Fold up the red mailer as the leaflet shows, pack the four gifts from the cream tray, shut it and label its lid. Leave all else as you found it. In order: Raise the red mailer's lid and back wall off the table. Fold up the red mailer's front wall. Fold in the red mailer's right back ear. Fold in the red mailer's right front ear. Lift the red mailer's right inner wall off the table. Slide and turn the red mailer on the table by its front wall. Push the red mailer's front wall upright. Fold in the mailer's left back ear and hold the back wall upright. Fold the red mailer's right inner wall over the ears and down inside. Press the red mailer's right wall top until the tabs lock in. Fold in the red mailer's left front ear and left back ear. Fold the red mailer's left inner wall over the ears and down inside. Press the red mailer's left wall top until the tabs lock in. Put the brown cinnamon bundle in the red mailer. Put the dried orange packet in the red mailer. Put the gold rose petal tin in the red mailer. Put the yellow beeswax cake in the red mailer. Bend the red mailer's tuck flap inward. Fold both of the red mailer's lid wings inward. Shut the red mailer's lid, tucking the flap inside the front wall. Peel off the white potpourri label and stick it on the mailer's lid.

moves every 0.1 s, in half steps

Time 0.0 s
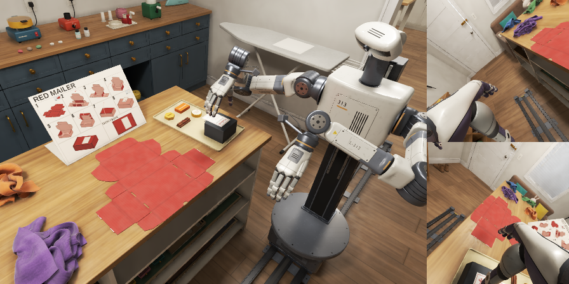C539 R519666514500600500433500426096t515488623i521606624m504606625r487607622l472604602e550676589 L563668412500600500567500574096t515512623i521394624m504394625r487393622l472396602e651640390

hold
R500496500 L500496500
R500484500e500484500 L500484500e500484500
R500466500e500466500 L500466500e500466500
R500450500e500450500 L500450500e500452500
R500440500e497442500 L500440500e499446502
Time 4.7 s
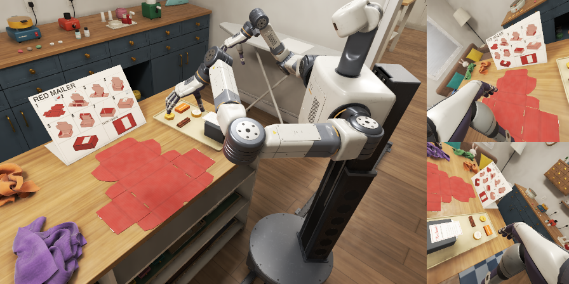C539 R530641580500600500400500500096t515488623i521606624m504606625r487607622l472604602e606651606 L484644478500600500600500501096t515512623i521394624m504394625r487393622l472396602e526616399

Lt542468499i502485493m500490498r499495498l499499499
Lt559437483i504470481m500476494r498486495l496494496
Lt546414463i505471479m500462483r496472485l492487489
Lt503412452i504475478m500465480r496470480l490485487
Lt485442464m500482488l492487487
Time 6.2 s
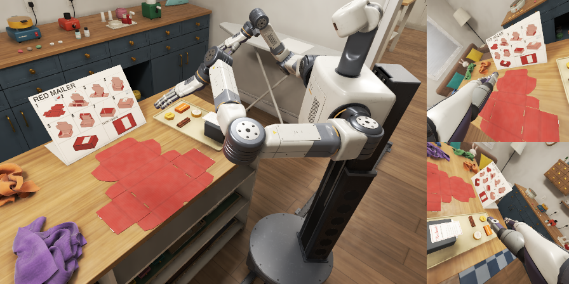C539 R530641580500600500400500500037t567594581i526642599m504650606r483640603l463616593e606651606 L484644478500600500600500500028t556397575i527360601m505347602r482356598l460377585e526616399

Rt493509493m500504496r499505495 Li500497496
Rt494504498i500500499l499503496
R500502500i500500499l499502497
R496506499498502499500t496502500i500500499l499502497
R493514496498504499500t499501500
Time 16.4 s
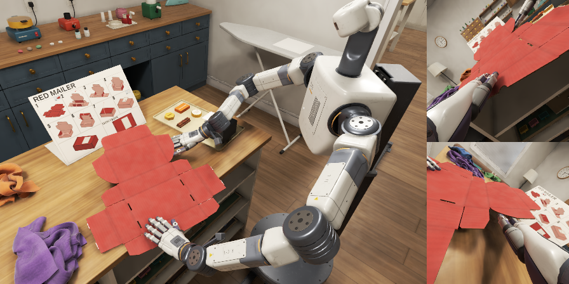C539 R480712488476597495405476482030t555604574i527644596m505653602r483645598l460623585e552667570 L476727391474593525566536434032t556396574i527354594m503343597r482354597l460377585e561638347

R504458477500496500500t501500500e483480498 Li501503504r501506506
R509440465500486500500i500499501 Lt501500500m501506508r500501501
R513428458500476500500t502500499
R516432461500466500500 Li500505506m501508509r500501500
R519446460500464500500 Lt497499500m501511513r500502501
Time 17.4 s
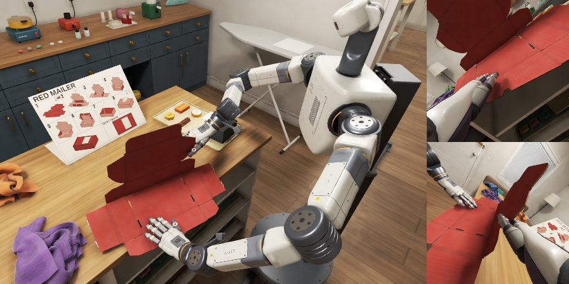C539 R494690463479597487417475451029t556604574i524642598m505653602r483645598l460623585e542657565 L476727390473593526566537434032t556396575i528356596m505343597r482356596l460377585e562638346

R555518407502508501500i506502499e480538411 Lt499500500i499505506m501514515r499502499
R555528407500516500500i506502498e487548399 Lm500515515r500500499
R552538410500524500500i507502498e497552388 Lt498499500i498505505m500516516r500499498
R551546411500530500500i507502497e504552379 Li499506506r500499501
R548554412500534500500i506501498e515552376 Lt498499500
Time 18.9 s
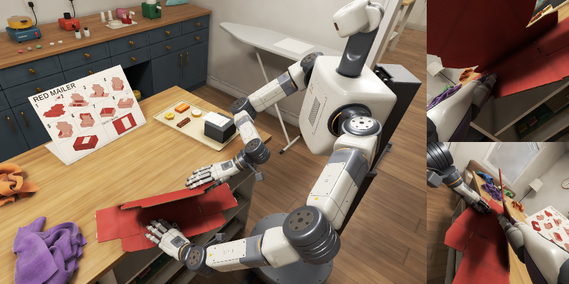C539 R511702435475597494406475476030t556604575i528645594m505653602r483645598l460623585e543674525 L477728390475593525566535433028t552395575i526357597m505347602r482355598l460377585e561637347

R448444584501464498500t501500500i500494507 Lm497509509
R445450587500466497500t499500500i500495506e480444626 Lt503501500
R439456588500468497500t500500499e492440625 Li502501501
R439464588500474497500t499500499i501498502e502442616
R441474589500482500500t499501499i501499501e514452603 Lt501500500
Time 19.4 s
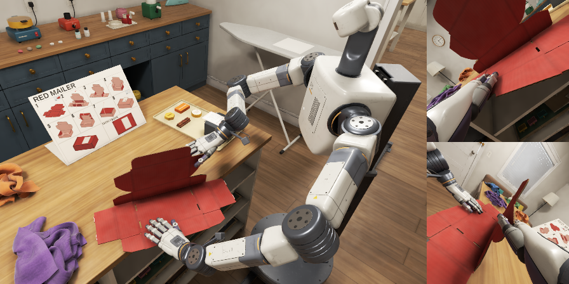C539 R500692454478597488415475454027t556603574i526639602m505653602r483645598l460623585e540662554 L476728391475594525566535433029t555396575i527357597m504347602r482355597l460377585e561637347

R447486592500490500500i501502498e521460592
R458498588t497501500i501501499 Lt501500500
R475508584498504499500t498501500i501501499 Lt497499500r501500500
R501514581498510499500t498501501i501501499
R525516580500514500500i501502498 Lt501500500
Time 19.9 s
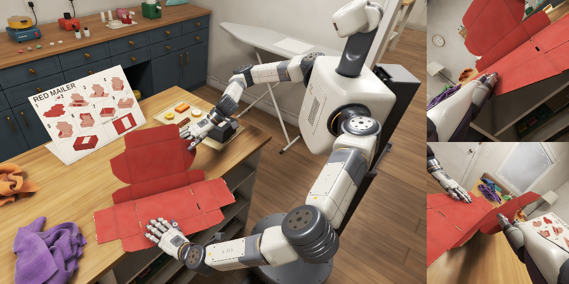C539 R492692478479597488415476453028t558603574i527640600m505653602r483645598l460623585e547656573 L476728391475594525566535433029t554396575i528356596m504346601r483355597l460377585e561637347

R552514574500512500500t496501501i500502498 Lt501500500i500502503
R572508560t496501501i500502498e555494561 Li499502503m498510511
R581490528502498494500t499500500i500502497 Lt501500500r500501501
R584470498506490490500t501500500
R580454472509486487500i500501499 Li500501501m499509509
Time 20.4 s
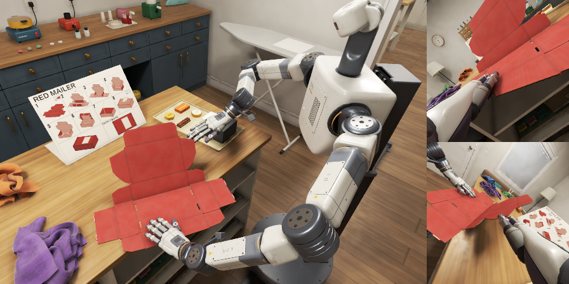C539 R511689487482598490414479453029t555604575i527643597m505653602r483645598l460623585e557654585 L477728391475594524566535433030t557397574i527356597m504346602r483355597l460377585e560637347

R573452462509486487500 Lt499500500
R545468470506490490500
Li500502502m499510510
R498500499
Lr499501501
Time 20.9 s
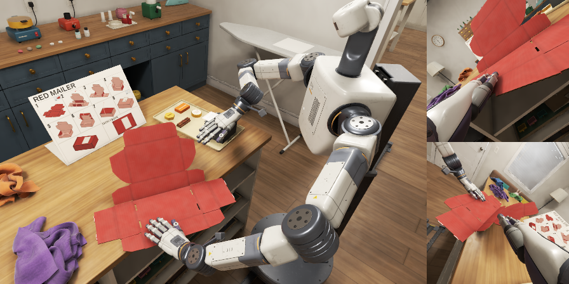C539 R520684482488599493416486448029t556604574i527644597m505653602r483645598l460623585e552653581 L476728391475594524566535433030t556396574i527356597m504346602r483355597l460377585e560637347

Lm499511510
Lm499511510
Lr500501501
R494502498 Lr500501502
Lm500511511
R495502496 Li499502502m500512511
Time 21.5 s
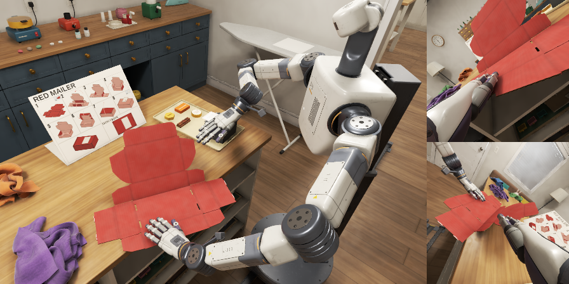C539 R519684482488599493416486448029t556604574i527644597m505653602r483645598l460623585e552653581 L476728391475594524566535433030t556397574i527357597m504347602r482355597l460377585e560637347

Lm500512512r499500500
hold
Lm500511511
Rt504497501i499498502m500500501
Rt519479512i499489511m500493507r500489510l500498502 Lr500501501
Rt521450531i498481517m501481516r502449523l503474517 Lr500500499
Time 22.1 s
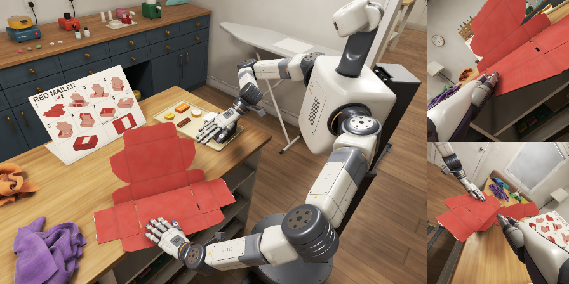C539 R519684482488599493416486448032t561600577i526641600m505652603r483643600l460623586e551653581 L476728391475594524566535433030t556397574i527357597m504347602r482355597l460377585e560637347

Rt498422544i498473521m502464520r506408502l512434512
Rt454408539i498474517m502465516r507410462l517421482 Li499502503r501500500
Rt445430522m501475508r505446447l513444459
Rt457462506i499489505m500486503l509479465 Li499502502
Rt482481497l505498486 Li500501502
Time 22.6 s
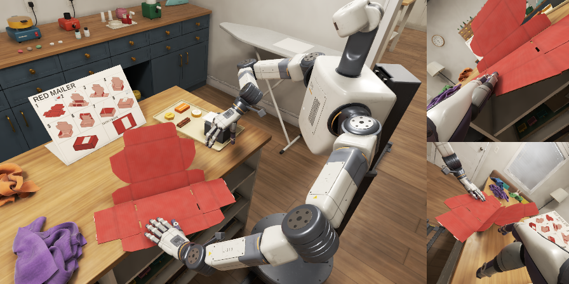C539 R519684482488599493416486448096t525496625i524608623m506610625r490540570l477539565e552653581 L476728391475594524566535433030t556397574i527357597m504347602r483355597l460377585e560637347

Rt490495498i500496501m500495500r500500496l502500494
R485506474500502497500t494510500i500488502m500487500
R467512434502506494500i500486501e447512427 Li499503503m500511512
R452518400504510493500t498506500i500488500m500488500l500500499e427516389 Li499504504
R446518389505512491500t499503500i500496500m500495500 Li499503503
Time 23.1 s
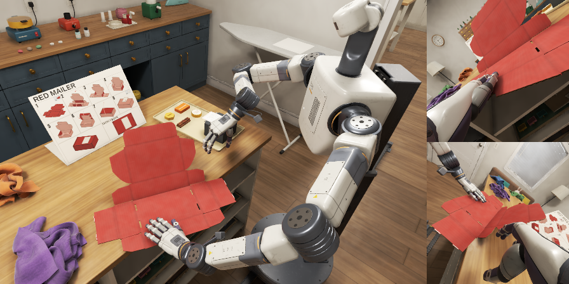C539 R516685475490599494414488450078t515501625i524594626m506596625r490540566l479539560e543655569 L477728391475594524566534433030t556397574i526357597m504347602r483355597l460377585e560637347

R447518390505512491500t500501500i500501500m500499500 Li500501501m500510510
R447518393505512491500t500509500i500498500m500497500r500500499l500500499 Lm499511511
R446518395504512493500t501500500i500501500m500499500r499500500l500501500
R443520398504512493500t500507500i500496500m500495500r500500499l500500499e472494383 Lm499510510
R433528410502510494500t500497500i500499500m500499500r500500501l500500501
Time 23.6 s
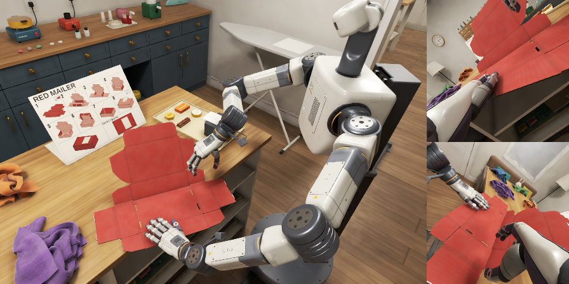C539 R502690446498600499409498460071t515505625i524591626m506591625r490540565l478539559e533656539 L476728391475594524566535433030t556397574i527356597m504346602r483355597l460377585e560637347

R421536429i500499500
R413548451500502500500
R414558465m500501500 Li499502502
R433574479 Lr499501501
R462586488e514524478
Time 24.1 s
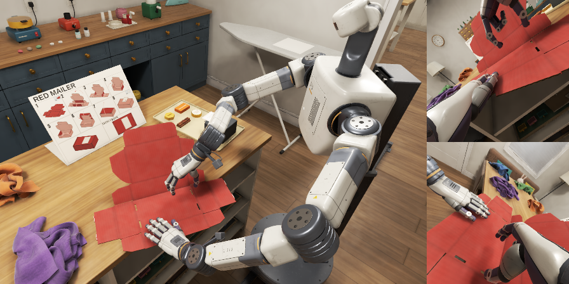C539 R483702433500600500408500462072t515503625i524590626m506590625r490540566l478539560e532657522 L476728391475594524566535433030t556397574i527356597m504346602r483355597l460377585e560637347

R486582498 L503492497m499510510
R496568502 L502460494
R497540503 L531448492494498492500i500501501m500510509
Rt501502500 L573460489495498493500i501499499m500503502
R498530509501496498500m501503501 L607484487497496495500m501494494r501500500
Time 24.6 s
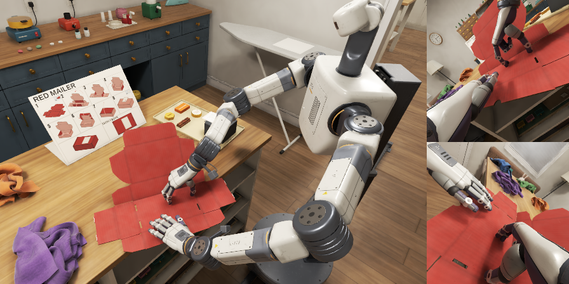C539 R481712432499600499408499462073t514502624i524591626m506589625r490540566l478539560e534660520 L483720390478595521567530433024t556397574i526358598m504357612r482355598l460377585e566628342

R488530514501488498500t501503500 L617492488497496495500m501491491
R481530518501484498500 L615492489
R475530523503482500500m501505502 L614492491497498495500m500496496
R472530526503482500500t495506501 L602510477e596498475
R468530528503480500500m500508502 L581532459498498496500e580512485
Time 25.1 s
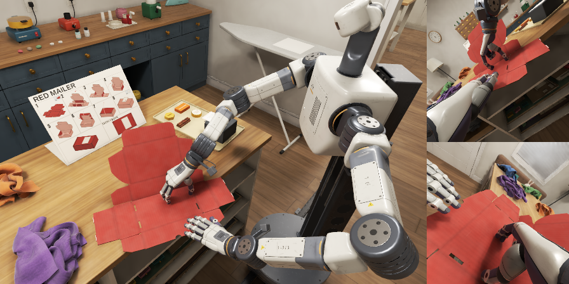C539 R479712434499600499413498450073t521500624i524589626m507586625r490540566l478539560e533659523 L513717386480596518570527434030t556397574i527357597m505347602r483355598l460377585e591624332

R473530525503486500500t491507501i500501500m500509502 L552540455
R480530520503492500500t489508500 L519524475
Rt488508500m499510501
Rt487509500m499511501
Rt486509500m499511501
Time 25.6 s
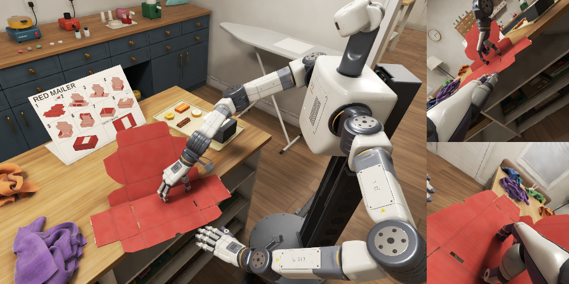C539 R476712435499600499417499445073t521501624i524590626m506588625r490540566l478539560e533658524 L520722381481597518570526434030t556397574i527357597m504347602r483355598l460377585e597626330

R491530513t485509499m499511501
Rt485509499m500511501
Rt486509499 L493506499
L490508499
hold
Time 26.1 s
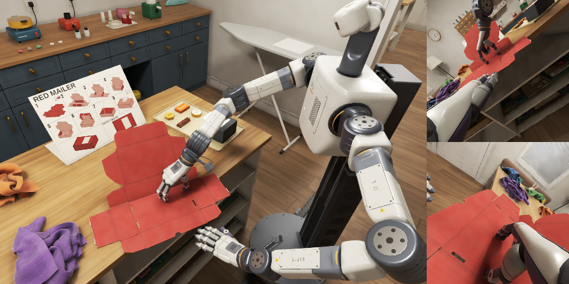C539 R476712436499600499417499445071t512505624i524590626m506592625r490540566l478539560e533658524 L520722381481597518570526434030t556397574i527357597m504347602r483355598l460377585e596626331

Rt493505500
Rt496503500m501506501 L494504500
hold
Rt500501501
Rt501500501m500505502 L488510492500504500500
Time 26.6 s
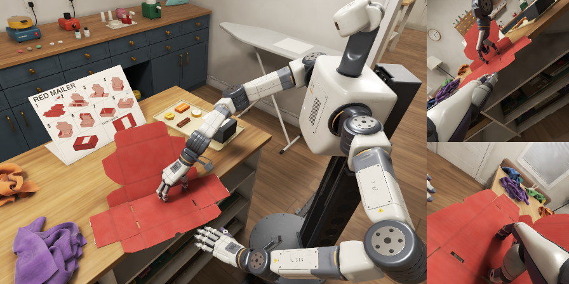C539 R476712436499600499417499444069t508508624i524590626m507593625r490540566l478539560e533658524 L519723381481597518570526434030t556397574i527357597m504347602r483355598l460377585e596626331

Rt503499501m500504502 L475530473500512500500
Rt503498501 L465548467500516500500
Rt504497501m499503501 L469556484501512498500
Rt505497501m499503501 L474544515
Rt506499500m499502500l501500499 L473522543
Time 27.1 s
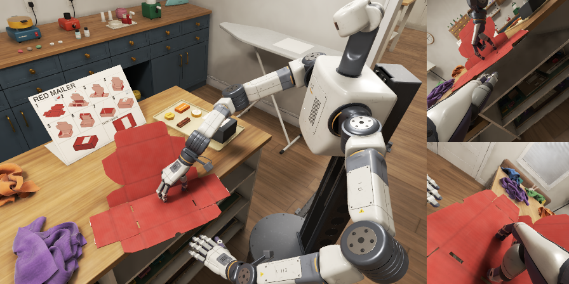C539 R475712436499600499417499444069t509506625i524590626m507591626r490540566l478539560e533658524 L514732378483596520564526428030t556397574i527357597m504347602r483355598l460377585e586631333

Rt506505500i500497500m499498499r500500498l501500498 L468490552
Rt506511500i499494500m499495499r500500497l501500497 L476458540
Rt505513500i499492500m499492499 L482436524
Rt505509500i500497500m499493500r500500497l501500497 L485430524
Rt505506500i500499500m500497500r500500497 L477434536i500498498e500466497
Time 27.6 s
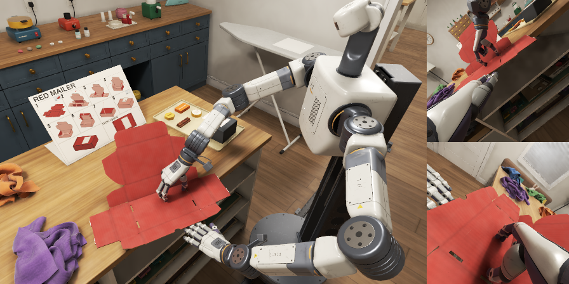C539 R475712436499600500417499444065t510507624i523588625m506586625r490540563l479539557e532658524 L510723386483597519565526429027t556397574i527359599m504350605r483355598l460377585e584627333

Rt505503500i500499500m500501500l500500497 L468446552i500497497e487476502
Rt505501500i500500501m500502500r500500497 L462464562i500497496m501496496
Rt504500501r500501498l500501499 L460486571m502495495
Rt504499501i500501500m500503501r500502500l500501500 L460508571
Rr500501502l500501501 L461532567i500499500m502494493
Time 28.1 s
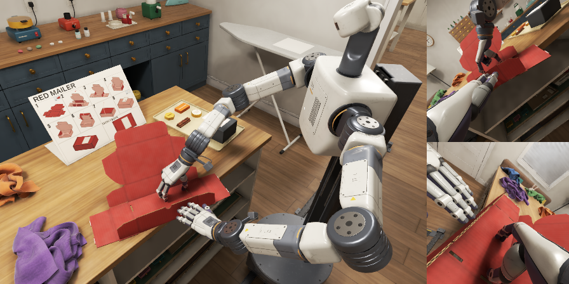C539 R475712436499600499417499444066t511507624i523587626m507588625r490540560l479540554e533658525 L502716400482596519565526429028t556397574i527356596m503350607r483355598l460377585e576624336

Rl500500502 L475530541i500500501m502494492
Rt504498501i500502500r500500502l500500502 L505502488i500501501m502495493
Rr500500502l500499502 L523466443497502497500m503495493
Re507514504 L523450422491502492500e541430480
Rr500500502l501500502 L508442424488502489500e535428488
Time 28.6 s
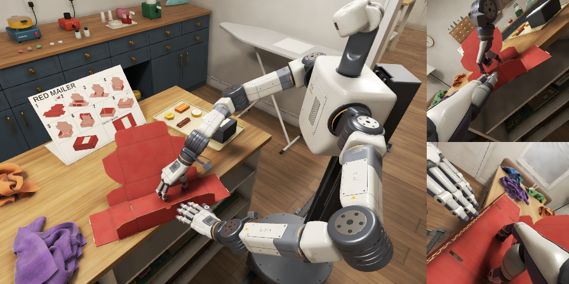C539 R475712436499600500417499444067t511506624i523589626m506588625r490541563l478539557e532658524 L503712396483597518565525428030t556397574i527357597m505346602r483355598l460377585e579621335

Rt504498500m500502500 L495436435486502485500m501496494e528444492
L485432444485500484500m499497495e522458496
L472426465483496483500m499498498
L463422491483494483500
L449418525483492483500m499499499e456450523
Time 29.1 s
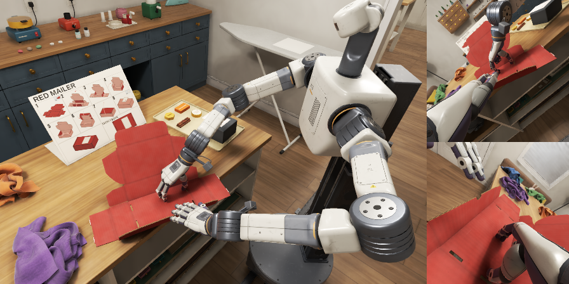C539 R475712436499600500417499444067t511506624i523589626m506588625r490541564l479540558e532658525 L500695385494600506568509427031t556397574i527357597m505344599r483355598l460377585e582610335

L444420549483490483500m499501501e440450533
Rr500499501 L439420564483488483500e430454540
L441424565485488484500m500501501e429464545
L454444547491490489500m500502502e450476533
L475474523e474492517
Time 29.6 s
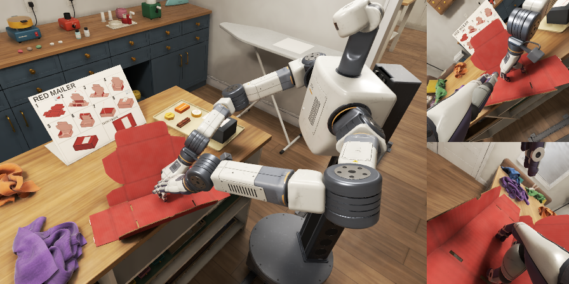C539 R475712436499600499417499444067t511506624i523589626m506589625r491540565l479540558e533658524 L489676397506600494573491432031t556397574i527357597m504345600r483355598l460377585e567600344

Lm500501501e495500503
hold
hold
hold
hold
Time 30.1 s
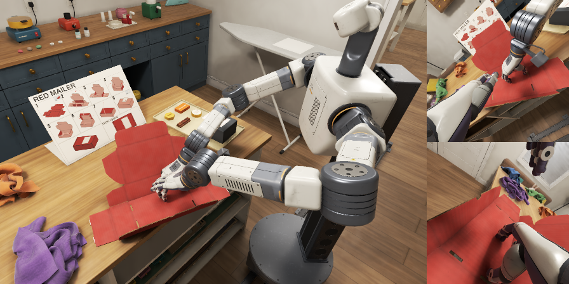C539 R475712436499600499417499444067t511506624i523589626m506589625r491540565l479540558e533658525 L487674398507600493574490434030t556397574i527357597m504347602r483355598l460377585e567600344

L498504499
hold
hold
hold
Li500500501
Lt514511507i500506508m500504504r500503503
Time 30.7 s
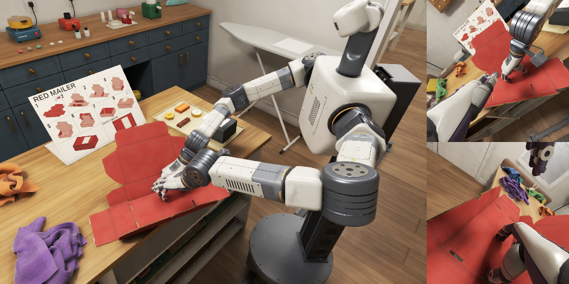C539 R475712436499600499417499444067t511506624i523589626m506589625r491540565l479540558e533658525 L488675399507600493574490434030t556397574i527356596m504347602r483355598l460377585e567600344

Lt523538524i499516515m501514512r501531520l501513511
Lt510568541i498530523m502530519r504581514l508551518
Lt471589545i497530520m502535518r507598476l516579494
Lt441583528i498521512m501532511r506572452l516568466
Li499511506m500519505r504527457l516533460
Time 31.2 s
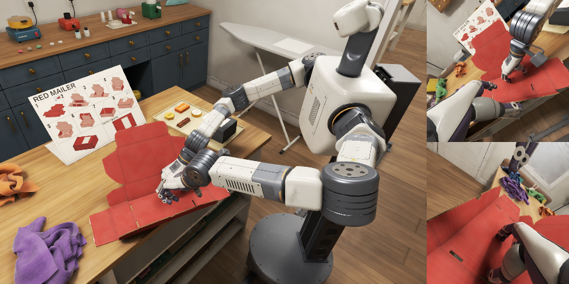C539 R475712436499600499417499444067t511506624i523589626m506589625r491540565l479540558e533658525 L488675399507600493574490434084t547486625i524390622m506384624r489457587l472456585e567600344

Lt473527498l508505478
Lt488509497r500501494l502500492
L486510504500502500500t495491500i500509501m500509500r500499495l500500495
L459526523502506501500t496486501i500513501m500513500
L430544540503510503500t499485501i500513501r500499498
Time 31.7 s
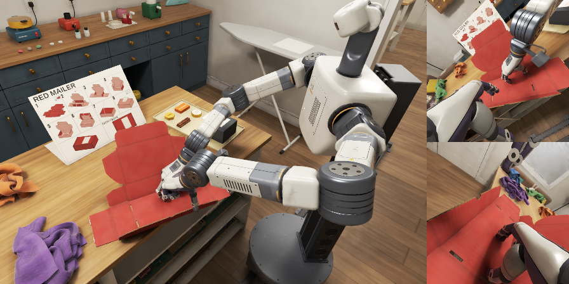C539 R475712436499600500417499444067t511506624i523589626m506589625r491540565l479540558e533658525 L485676400506600494573491432086t516503624i524402626m506400625r490460566l479461560e564600345

L416554551505512504500t499488500i500511500m500512500
L413556551506512505500t500488500i500511500m500512500
L415554548508510507500t500488500i500510500m500512500
L417556547508510507500t500495500i500511500m500512500
L421558545506510505500t500497500i500505500m500505500
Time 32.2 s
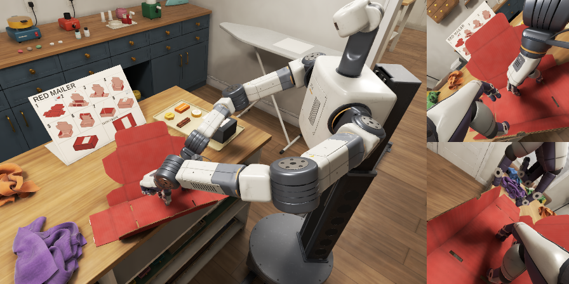C539 R475712436499600500417499444067t511506624i523589626m506589625r491540565l479540558e533658525 L465688413502600498567497425052t515486625i524419626m506418626r490460566l478461559e546611359

L433568540505510504500t500498500i500504500m500505500
L459584523t500497500
L481598507500502503500i500504499m500503499
L494588498t500500499i500501500m500501500
R506522505501502498500t504497501i500502500m500502501 L497570497t500499500
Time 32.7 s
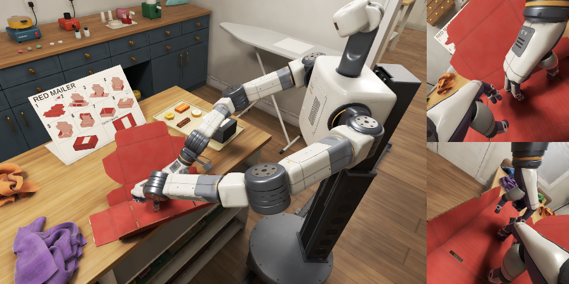C539 R475712436499600500417499444067t511506624i523589626m506589625r491540565l479540558e533658525 L457708418500600500563500422044t515483624i523425625m506424625r490460566l478461559e538627369

R520496507501506498500t504493501i500506500m500507501l500499501 L496552499
R542474510503512500500t504485500i500511500m500513501e497494524 L497540500
R571468516506520500500t502484499i500511500m500514500r499500501e499498531 L501530498
R588476526508528499500e503506530 L503532497
R597490532510530498500i500506499e509516523 Lt499497500i500498500m501500500
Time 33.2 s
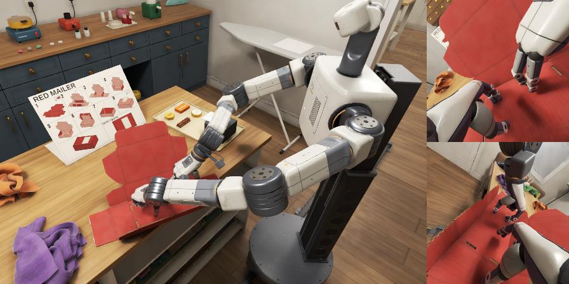C539 R486707439499600502412501452096t515491624i523602625m506604626r490540566l479539559e533659530 L456712419499600500564500423045t516485624i523425625m506424625r490460566l478461559e537631371

R597490532510532498500e509516514
R599490533513532498500e509518505 Lt498496500i500497500m501499500
R595494537511532499500e510520504 Lt498495500
R582500555507530501500e514522520
R562506575503528503500 Lt498494500i500497501
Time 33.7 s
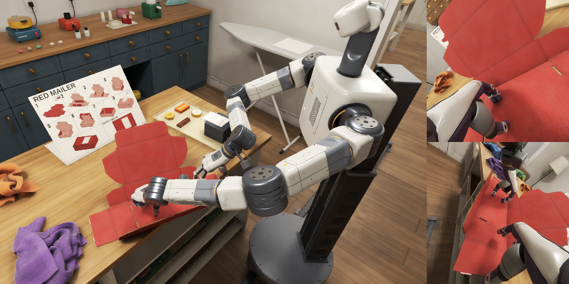C539 R512704450500600510402502480096t515488623i523604625m506606625r490540566l479539559e536663533 L456712418500600500564500423046t516485624i524425625m507424625r490460566l478461559e537630371

R544514589502526504500 Li500497501
R522516596502524504500 Lt497494500m500499501
R487516594502520501500e520500578
R453516581501516498500 Lt497493500i501496501
R426514542501510498500 Li501496500m499500500
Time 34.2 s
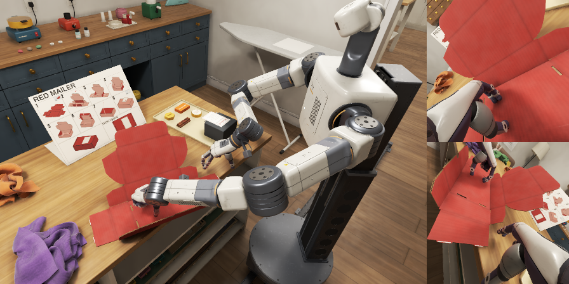C539 R516707472499600510400499499096t515488623i523604625m506606625r490540566l479539559e541666551 L456712418499600500564500423045t516484625i523425625m507423625r490460566l478461559e537630371

R427512495501506498500 Lt497493499
R461508447
R495500424501500498500e482504426 Lt497492499
R509484420500500494500e480496422
R496472428501500490500 Lm500500501
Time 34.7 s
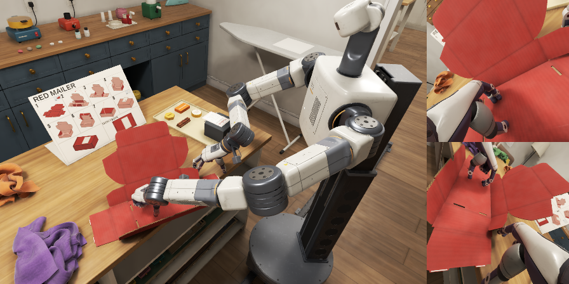C539 R509707462501599510400501502096t515488623i523604625m506606625r490540566l479539559e538665540 L456712418500600500564500423046t515484624i524423625m506423625r490460566l478461559e537630371

R483474432499500486500i501503499 Lt497492499
R468482433500500484500i502503499 Lt497491499
R458492439501502487500i502503499 Li500497501
R448500447499502492500i501502499
R443508461i501502499 Lt496490499m500501501
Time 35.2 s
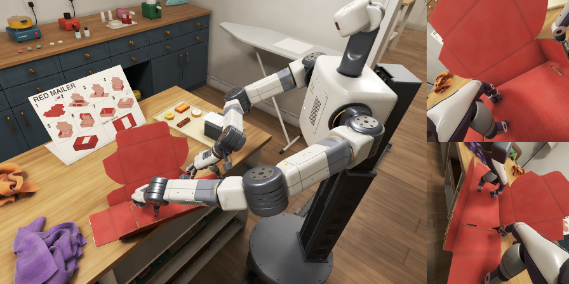C539 R503702447511599510401511503096t516488623i524606624m506606625r490540566l479539559e534662523 L456712418499600500564500423045t515483624i524424625m506423625r490460566l478461559e537630371

R439514476i499500500
R440518490m501500500e492482485
R446520498m501501500e488478495 Lt499495500
R465514501
Lt500497500
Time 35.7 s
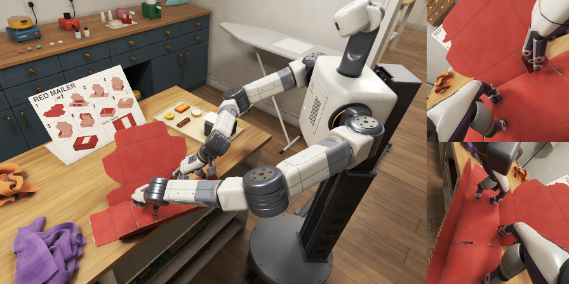C539 R492705444511599510401511503096t516488623i523606624m506605626r490540566l479539559e533658519 L456712419499600500563501423040t513479624i524424626m506424625r490460566l478461559e537631370

Lt500498500
R493506499
R493506499501500498500 Lt501499500
Lt501500500
R510500498m500502499
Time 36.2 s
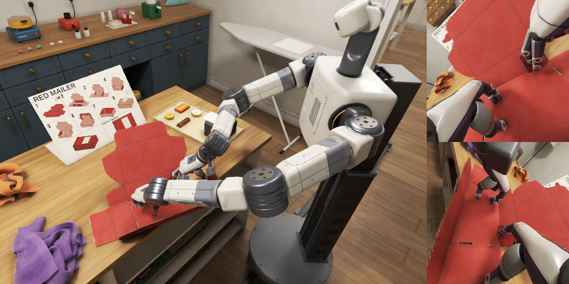C539 R491705444511599510401511503096t516488623i523606624m507606626r490540566l479539559e533658519 L456712419499600500563501423040t513479624i524424626m506424625r490460566l478461559e537631370

R527494497 Lt502501501m500499500
R544490504 Lt502501501
R550490512 Lt502502501
R556498509499498502500 Lt503502501i500496500
R556508496500496506500m500499501e506512508 Lt503503501
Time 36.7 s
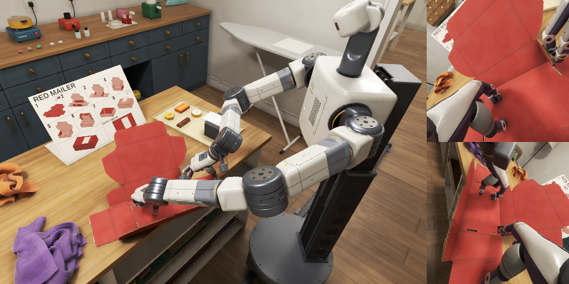C539 R502702445511599510401510502096t515488623i523606624m507608625r490540566l479539559e534660522 L456712419499600500563501423041t514480624i524424625m506424625r490460566l478461559e537631370

R560514486501494508500 Lt503503501i499495500
R560516483501492508500 Lt503504501m500499500
R570514481500488506500 Lt503504501
R577508479502482501500 Lt503505501
R582506476501476498500e507510485 Li500498500
